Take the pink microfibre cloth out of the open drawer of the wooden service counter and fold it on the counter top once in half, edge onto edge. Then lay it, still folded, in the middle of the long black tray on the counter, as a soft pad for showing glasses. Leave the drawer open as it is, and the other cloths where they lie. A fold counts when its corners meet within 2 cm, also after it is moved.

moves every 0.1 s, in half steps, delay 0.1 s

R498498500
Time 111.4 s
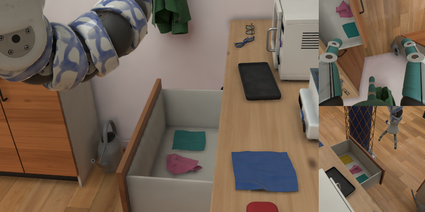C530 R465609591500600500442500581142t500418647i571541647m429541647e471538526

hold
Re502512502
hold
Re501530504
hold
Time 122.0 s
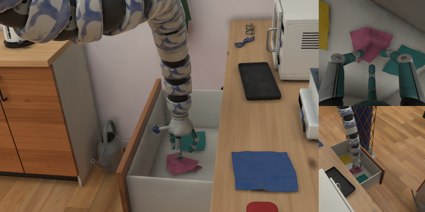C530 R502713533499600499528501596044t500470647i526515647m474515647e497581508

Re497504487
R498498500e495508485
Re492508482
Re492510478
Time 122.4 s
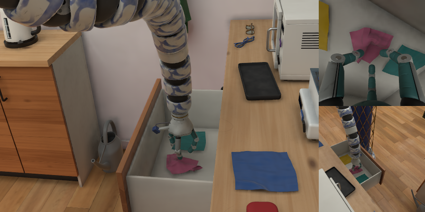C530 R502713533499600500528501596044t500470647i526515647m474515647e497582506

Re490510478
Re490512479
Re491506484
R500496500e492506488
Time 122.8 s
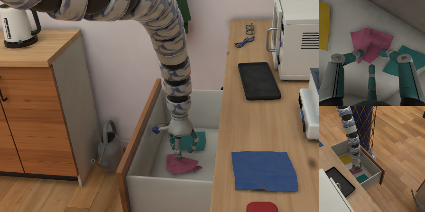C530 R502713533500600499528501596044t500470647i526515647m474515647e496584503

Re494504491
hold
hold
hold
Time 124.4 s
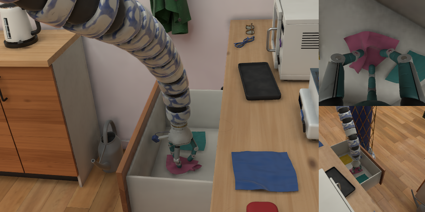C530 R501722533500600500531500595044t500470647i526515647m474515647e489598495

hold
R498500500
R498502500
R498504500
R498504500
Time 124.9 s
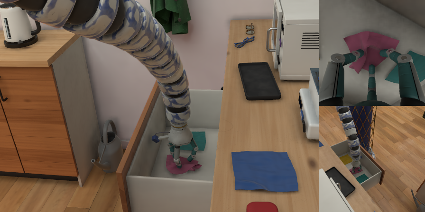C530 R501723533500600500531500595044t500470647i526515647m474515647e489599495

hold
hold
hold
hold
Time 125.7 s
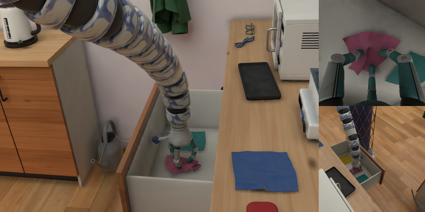C530 R501724533500600500531500595044t500470647i526515646m474515646e488601494

hold
R498504498
hold
hold
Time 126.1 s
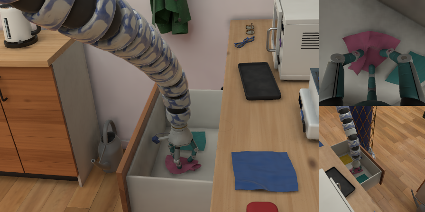C530 R501724533500600500531500595044t500470647i526515646m474515646e487601493

hold
Rt500505500i496498500m504498500
hold
R497502497t500505500
Rt500505500i496498500m504498500
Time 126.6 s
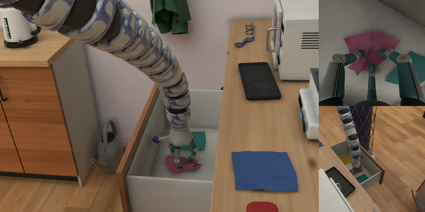C530 R502724533500600500531500595037t500474646i523513646m477513646e487602493

Rt500505500
R497502495t500505500i496498500m504498500
Rt500505500i496498500m504498500
Rt500504500i496498500m504498500
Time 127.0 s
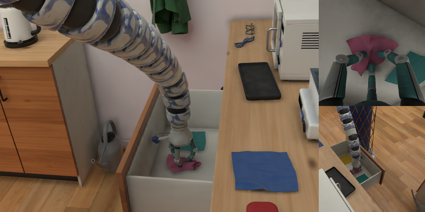C530 R501724533500600500531500595028t500480646i520511646m481511646e487601494

Rt500505500i496497500m504498500
Rt500505500i496497500m504498500
Rt500505500i496497500m504497500
Rt500505500i496497500m504497500
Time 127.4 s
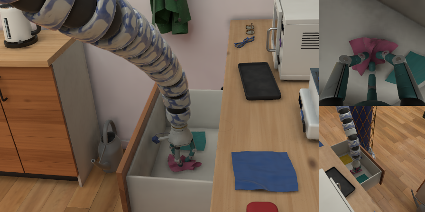C530 R501724533500600500531500595018t500485647i515509647m485509647e487601494

Rt500505500i496497500m504497500
Rt500505500i496497500m504497500
Rt500505500i495497500m505497500
Ri495497500m505497500
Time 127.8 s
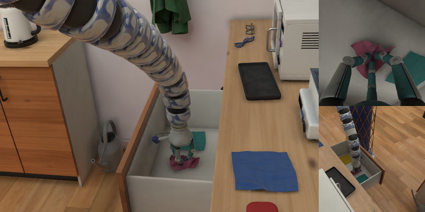C530 R501723533500600500531500595008t500490647i511507647m489506647e487601494

Rt500499500i495496500m505497500
Rt500499499i495495499m506496499
Ri494495499m507496499
Ri494496499m502499499
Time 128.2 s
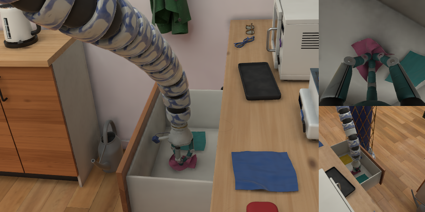C530 R502723533500600500531500595003t500489647i507504648m493504648e488601494

R495502495i494496499
Rt500506498i493496496m508496496
Rt500510495i489493492m513493492
Rt500513494i485491489m518491489
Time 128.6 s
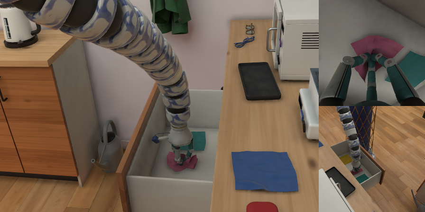C530 R501723533500600500531500595000t500489647i504503648m493503648e488600494

hold
R498502500t500512494
hold
hold
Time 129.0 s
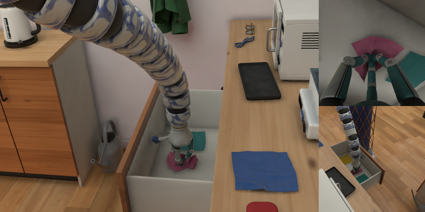C530 R501723533500600500531500595000t500490647i504503648m494503648e488600494

hold
R498484498e516476503
R498462498e534444515
R502438498e546418514
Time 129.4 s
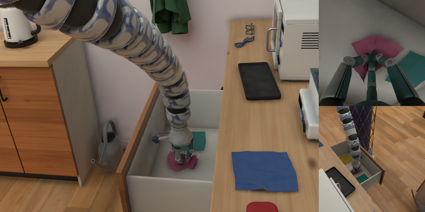C530 R501723533500600500531500595000t500490647i504503648m494503648e489598495

R504420499e549402519
R507414495500500500500e546398516
R505420495e537408520
R508432493
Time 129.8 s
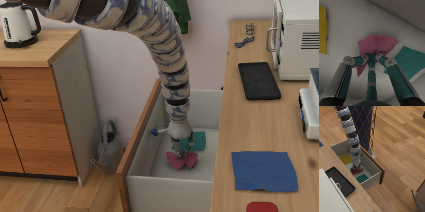C530 R502712533501600501531499595000t500490647i504503648m494503648e496583498

R505454497
hold
hold
hold
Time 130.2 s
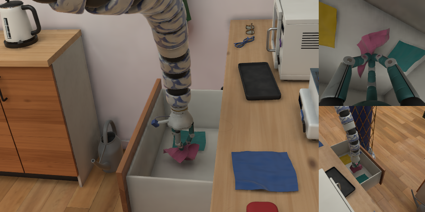C530 R503705532500600500531500595000t500490647i504503648m494503648e498576500

R500498500
hold
hold
hold
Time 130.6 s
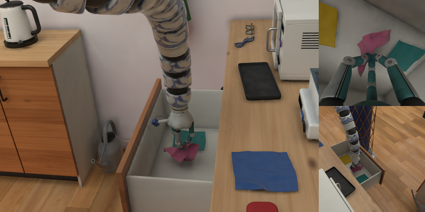C530 R503705532500600500531500595000t500490647i504503648m494503648e498576500

hold
hold
hold
hold
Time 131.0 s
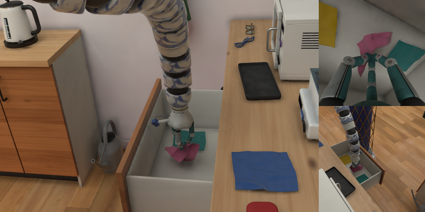C530 R503705532500600500531500595000t500490647i504503648m494503648e498576500

hold
hold
hold
Re501510486
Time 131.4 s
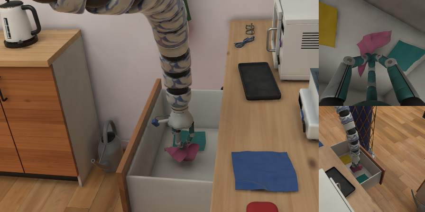C530 R503705532500600500531500595000t500490647i504503648m494503648e498576500

Re501514476
Re502520470
Re500522469
Re497524465
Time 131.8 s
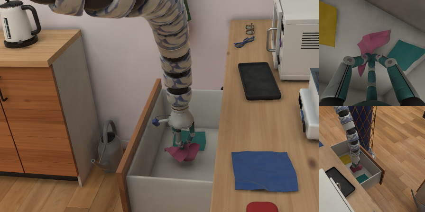C530 R503705532500600500531500595000t500490647i504503648m494503648e498578496

Re497526465
Re495526464
Re493528466
R496500499e489530467
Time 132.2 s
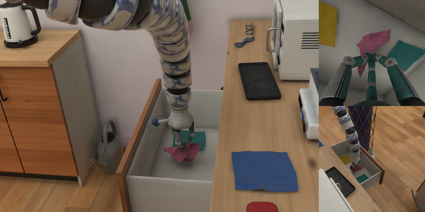C530 R503705532500600500531500595000t500490647i504503648m494503648e498582491

Re486528468
Re484532470
Re481534473
Re479530475
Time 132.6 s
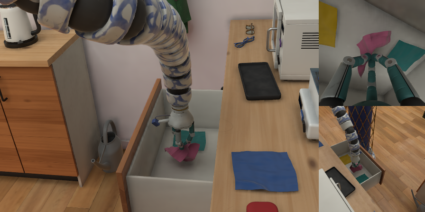C530 R503705532500600500531500595000t500490647i504503648m494503648e496586486

Re476530477
Re474530478
Re471530482
Re467530483
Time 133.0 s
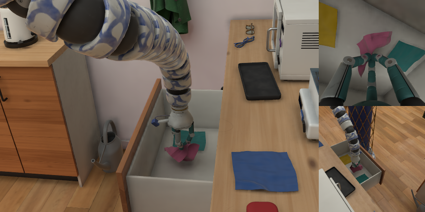C530 R503705532500600500531500595000t500490647i504503648m494503648e492590483

R498498502e462530486
Re459530489
Re455530492
Re454528494
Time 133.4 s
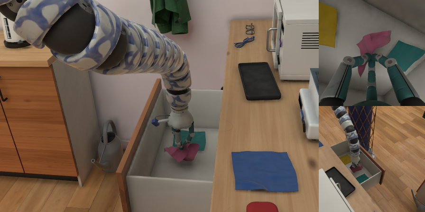C530 R503705533500600501531499595000t500490647i504503648m494503648e487595481

Re451528498
Re453526500
Re454524503
Re454524505
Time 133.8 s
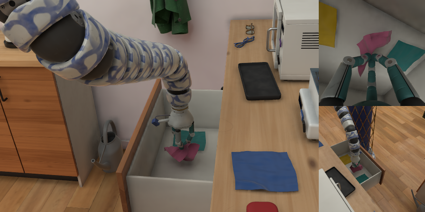C530 R503705533500600501531499595000t500490647i504503648m494503648e480599481

R495500497
Re462520506
Re468518506
Re471518504
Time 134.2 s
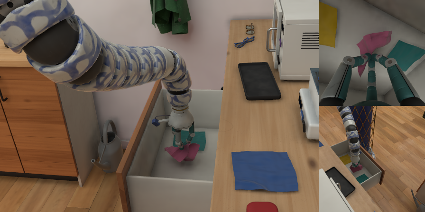C530 R503705532500600500531500595000t500490647i504503648m494503648e474602481

Re476518505
R496500499e479518504
Re481518504
hold
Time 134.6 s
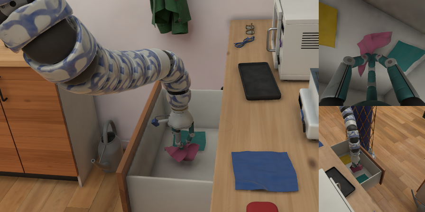C530 R503705532500600500532500595000t500490647i504503648m494503648e471605482

Re485516503
Re487518501
hold
hold
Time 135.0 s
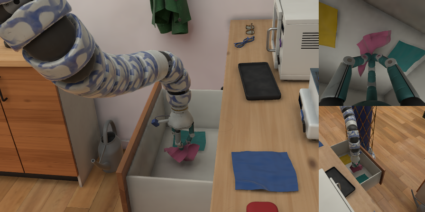C530 R503705532500600500532500595000t500490647i504503648m494503648e469607482

R496498499
hold
hold
hold
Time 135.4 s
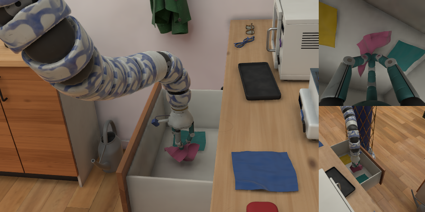C530 R503705532500600500531500595000t500490647i504503648m494503648e468607482

hold
R500488498500494500500
R503476497500486500500
R505458495500474500500
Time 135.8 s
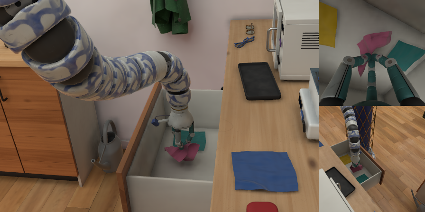C530 R503704532500600500530500595000t500490647i504503648m494503648e467607482

R509440494500464500500
R511426494500454498500
R511418494500450500500
R510416490498446500500e478478506
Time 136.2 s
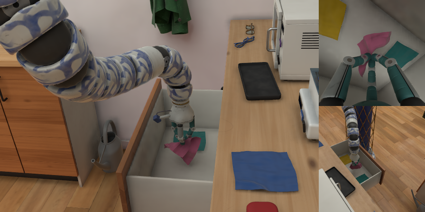C530 R505695531500600501512499599000t500490647i504503648m494503648e463604482

R511418488498446500500
R514416484498446500500
R515416485498446500500
R516418481498446500500
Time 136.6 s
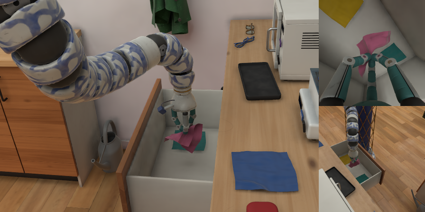C530 R507683530500600501484499599000t500490647i505503648m494503648e460601482

R519420477498446500500
R520420474498444500500e499472506
R522422472498444500500e498462510
R525420470498446500500e501450516
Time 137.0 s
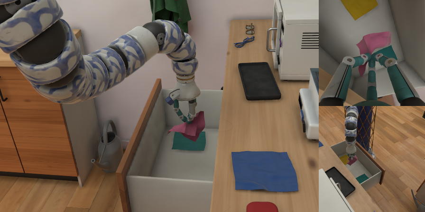C530 R510671526500600501457500590000t500490647i505503648m494503647e459597483

R525424470498446500500e500442518
R533426470500446500500e509438516
R546432467500446500500e522438513
R565448465498450500500e548450506
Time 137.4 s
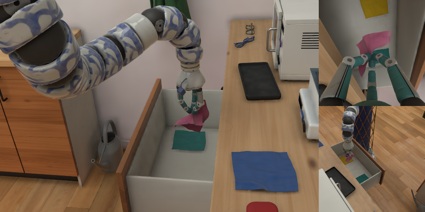C530 R514660522500600500433500574000t500490647i505503648m494503647e460588485

R579464466498456500500e564458499
R588480470498470500500e579470492
R589492474
R587498478500492500500
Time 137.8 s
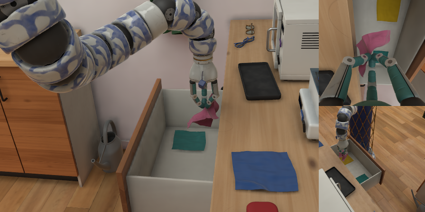C530 R526654517500600500419500558000t500490647i505503648m494504647e470583485

R584500481
R577500484
R565500485
R541502488
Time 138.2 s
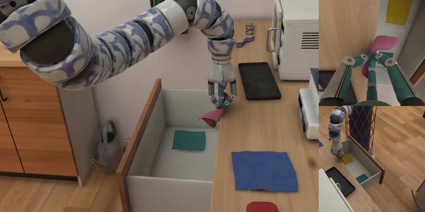C530 R539654514500600500418500557000t500490647i505503648m494504647e483582482

R522500492
hold
hold
hold
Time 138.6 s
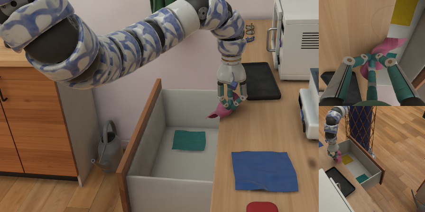C530 R543655513500600500417500556000t500490647i505503648m494504647e486582481

hold
hold
hold
hold
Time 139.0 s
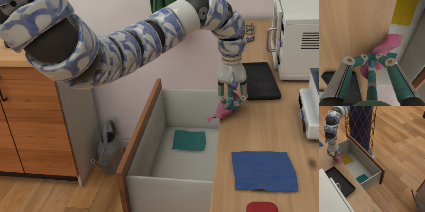C530 R543655513500600500418500557000t500490647i505503648m494504647e486583481

hold
R509502498t500515492i481489486m520488486
R521506496t500523486i472484476m529483476
R529512496t500527481i467481468m534480468
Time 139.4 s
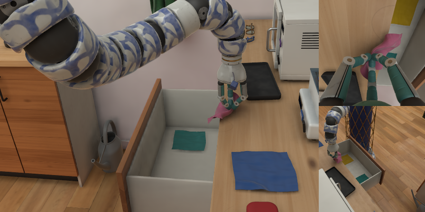C530 R544655513500600500418500557000t500490647i505503648m495503647e487583480

R528516496
R517514497
R509508498
hold
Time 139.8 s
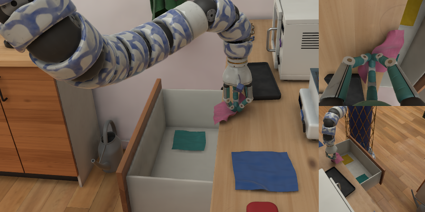C530 R548657512500600500418500557000t500490646i505503647m495503647e491583479

hold
hold
hold
hold
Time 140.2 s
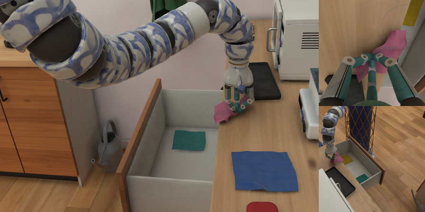C530 R548658512500600500418500557000t500490646i505503647m495503647e492583479

Rt500511493i482489485m519489485
Rt500490498i504502499m497502499
Rt500488500
Rt500484501
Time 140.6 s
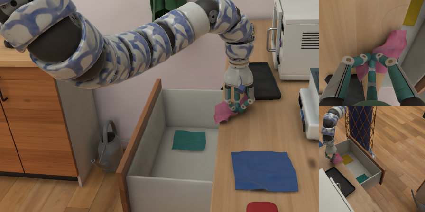C530 R549658512500600500418500557003t500486645i507503646m494503646e492583479

Rt500481503
Rt500481502
Rt500481500
Rt500483499
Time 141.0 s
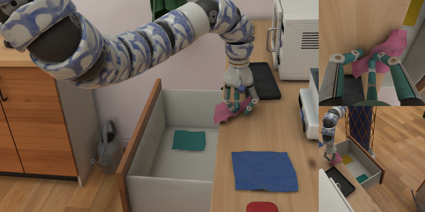C530 R549658512500600500418500557022t500462648i509505646m492505646e492583479

hold
hold
hold
hold
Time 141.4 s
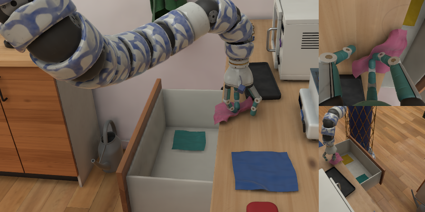C530 R549658512500600500418500557032t500448647i509505646m492505646e492583479

R498488502499498496500
R496478501496494491500
R489464504493486484500
R478458506489480477500
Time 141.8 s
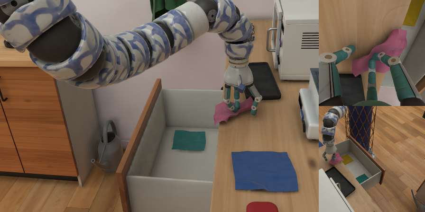C530 R549656513502600499417502555032t500448647i509505646m492505646e489583480

R455464509485476472500
R436476511484474468500
R418488511483472466500
R410496511483472466500e336526522
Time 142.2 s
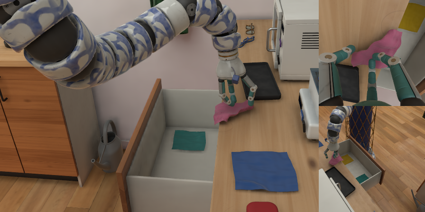C530 R543651514516598494412517544032t500448647i509505646m492505646e471584486

R412496512483472466500
R418498511484474468500
R433498508487478475500
R452496506490484479500
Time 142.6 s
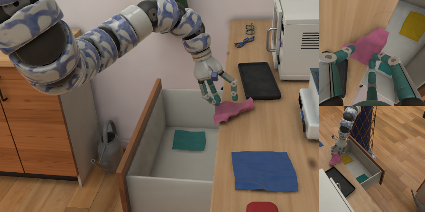C530 R531650515534594490411535529032t500448647i509505646m492505646e449588487

R471496504
R483498503
hold
hold
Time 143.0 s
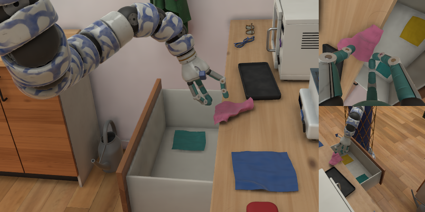C530 R527650516541591489412542523032t500448647i509505646m492505646e443590486

hold
hold
hold
R496500501
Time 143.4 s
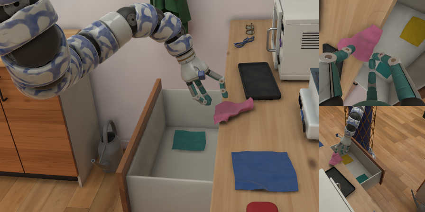C530 R526650516541591489412542523032t500448647i509505646m492505646e442590486

hold
hold
R498500500
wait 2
R497506497499496494500
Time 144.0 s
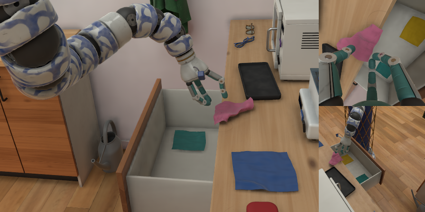C530 R526650516541591489412542523032t500448647i509505646m492505646e442590486

R497512495498492489500
R496524491496486481500
R494534489493482474500
R496542489493482474500
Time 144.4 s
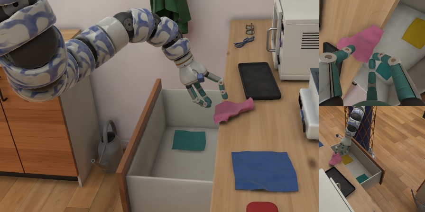C530 R526653515548587490415549518032t500448647i509505646m492505646e438594484

R498544491496486479500
R499550494499490487500
R498554498
R507550495
